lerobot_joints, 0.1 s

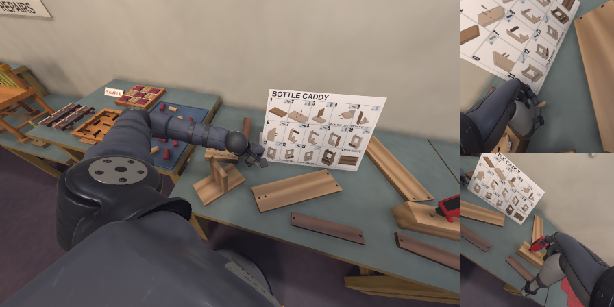R joints 54 70 -16 110 89 -94 3, 470 -360 317, 0 0 -100, 88 48 0, 72, tips 15 -12 123, 15 105 124, 6 44 75, -10 40 66, -21 39 60. L joints 53 62 -77 123 32 -64 65, 477 224 19, 0 0 -100, -99 10 0, 0, tips 17 -36 106, 19 -54 107, 7 -45 64, -10 -42 57, -22 -42 52. Torso joints 662. Base. Head 40 51. Camera 109 49 568, 48 41 -77, 64 -77 0
{"right_j1.pos": 54.5, "right_j2.pos": 69.5, "right_j3.pos": -16.4, "right_j4.pos": 109.6, "right_j5.pos": 88.9, "right_j6.pos": -94.5, "right_j7.pos": 3.3, "right_grip.pos": 75, "right_thumb_x.pos": 15.1, "right_thumb_y.pos": -12.2, "right_thumb_z.pos": 123.0, "right_index_x.pos": 15.1, "right_index_y.pos": 105.1, "right_index_z.pos": 123.8, "right_middle_x.pos": 6.1, "right_middle_y.pos": 43.9, "right_middle_z.pos": 74.6, "right_ring_x.pos": -9.6, "right_ring_y.pos": 40.3, "right_ring_z.pos": 66.3, "right_little_x.pos": -21.4, "right_little_y.pos": 39.2, "right_little_z.pos": 59.9, "left_j1.pos": 53.0, "left_j2.pos": 62.2, "left_j3.pos": -77.0, "left_j4.pos": 123.4, "left_j5.pos": 31.6, "left_j6.pos": -63.7, "left_j7.pos": 64.9, "left_grip.pos": 0, "left_thumb_x.pos": 17.5, "left_thumb_y.pos": -36.2, "left_thumb_z.pos": 106.4, "left_index_x.pos": 19.0, "left_index_y.pos": -54.4, "left_index_z.pos": 107.1, "left_middle_x.pos": 6.5, "left_middle_y.pos": -44.8, "left_middle_z.pos": 64.5, "left_ring_x.pos": -10.0, "left_ring_y.pos": -42.4, "left_ring_z.pos": 57.1, "left_little_x.pos": -21.8, "left_little_y.pos": -41.6, "left_little_z.pos": 51.9, "t1.pos": 661.8, "forward.pos": 0.0, "left.pos": 0.0, "turn_left.pos": 0.0, "pan.pos": 40.1, "tilt.pos": 50.8}

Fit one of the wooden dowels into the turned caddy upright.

{"right_j1.pos": 54.8, "right_j2.pos": 68.4, "right_j3.pos": -16.9, "right_j4.pos": 109.6, "right_j5.pos": 88.4, "right_j6.pos": -94.3, "right_j7.pos": 7.1, "right_grip.pos": 54, "right_thumb_x.pos": 15.1, "right_thumb_y.pos": -0.3, "right_thumb_z.pos": 124.0, "right_index_x.pos": 15.1, "right_index_y.pos": 87.7, "right_index_z.pos": 121.0, "right_middle_x.pos": 6.1, "right_middle_y.pos": 43.8, "right_middle_z.pos": 74.5, "right_ring_x.pos": -9.6, "right_ring_y.pos": 40.5, "right_ring_z.pos": 66.3, "right_little_x.pos": -21.2, "right_little_y.pos": 39.3, "right_little_z.pos": 59.9, "left_j1.pos": 53.1, "left_j2.pos": 61.3, "left_j3.pos": -76.0, "left_j4.pos": 124.7, "left_j5.pos": 30.0, "left_j6.pos": -64.3, "left_j7.pos": 66.7, "left_grip.pos": 0, "left_thumb_x.pos": 17.7, "left_thumb_y.pos": -39.3, "left_thumb_z.pos": 105.0, "left_index_x.pos": 19.8, "left_index_y.pos": -50.7, "left_index_z.pos": 104.6, "left_middle_x.pos": 6.5, "left_middle_y.pos": -44.9, "left_middle_z.pos": 64.6, "left_ring_x.pos": -10.1, "left_ring_y.pos": -42.6, "left_ring_z.pos": 57.1, "left_little_x.pos": -21.4, "left_little_y.pos": -41.6, "left_little_z.pos": 51.8, "t1.pos": 661.8, "forward.pos": 0.0, "left.pos": 0.0, "turn_left.pos": 0.0, "pan.pos": 39.9, "tilt.pos": 50.8}
